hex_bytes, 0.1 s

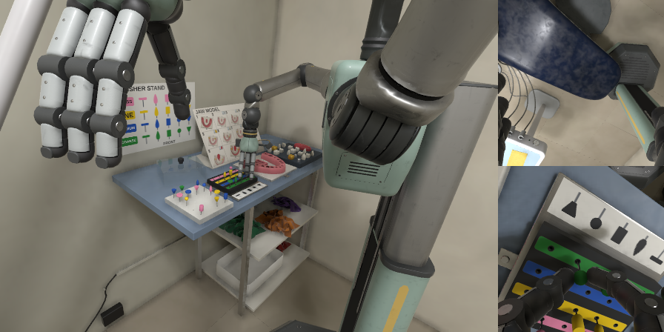R 25 449 1022, 0 99 -11, -10 -11 -99, 9, tips 0 -15 145, 23 83 143, 0 12 147, -23 83 143. L -96 63 248, 0 100 0, 25 0 97, 126, tips 0 76 145, 23 -74 147, 0 -74 147, -23 -74 147. Base. Camera 520, 3 39 92, 100 -7 0

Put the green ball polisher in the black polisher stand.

800800800800800800FFF800800800800800800800800800800800800800800800800800800000800800800800800800800800800800800800800800800
